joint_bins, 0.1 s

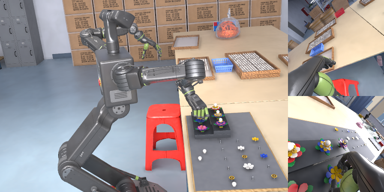R joints 99 29 -119 118 -109 99 -21, 405 -186 51, 0 0 -100, 36 -93 0, 19, tips 17 23 106, 17 69 107, 6 43 68, -10 41 61, -22 40 55. L joints 60 121 -48 124 104 -57 11, 314 456 253, 0 0 -100, -100 0 0, 96, tips 15 12 123, 21 -106 124, 4 -106 125, -13 -107 122, -28 -104 102. Torso joints 345. Base. Camera -153 -1725 815, 17 92 -35, 97 -21 -9

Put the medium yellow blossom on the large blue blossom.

127 128 128 128 127 128 128 45 128 128 128 128 128 128 128 128 128 128 128 128 128 128 128 128 128 128 128 128 128 128 255 128 128 128 128 128 128 128 128 128 128 128 128 128 128 128 128 128 128 128
